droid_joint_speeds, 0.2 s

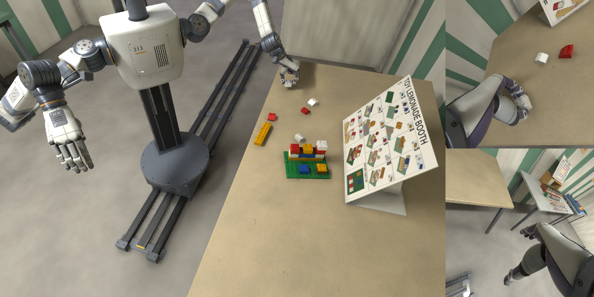R joints 76 59 -41 109 -112 100 -142, 539 -315 273, 0 0 -100, 100 0 0, 96, tips 15 -12 123, 21 106 124, 4 106 125, -13 107 122, -28 104 102. L joints 41 121 -75 127 45 -49 99, 295 591 41, 0 0 -100, -52 -86 0, 26, tips 15 -25 124, 24 -65 126, 6 -66 125, -10 -40 63, -21 -39 57. Torso joints 582. Base. Camera 1154 -161 838, -60 26 -76, 44 90 -3

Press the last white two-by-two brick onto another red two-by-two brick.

[0.00, 0.01, 0.00, 0.01, 0.00, 0.00, 0.00, 0.00, 0.000, 0.000, 0.000, 0.000, 0.000, 0.000, 0.000, 0.000, 0.000, 0.000, 0.000, 0.000, 0.000, 0.000, 0.000, -0.10, -0.21, 0.46, -0.03, 0.28, 0.06, -0.62, 0.88, 0.000, 0.000, 0.000, 0.001, 0.005, 0.000, 0.003, 0.005, -0.003, 0.000, 0.000, -0.006, 0.002, 0.005, -0.006, 0.000, 0.000, 0.000, 0.00]
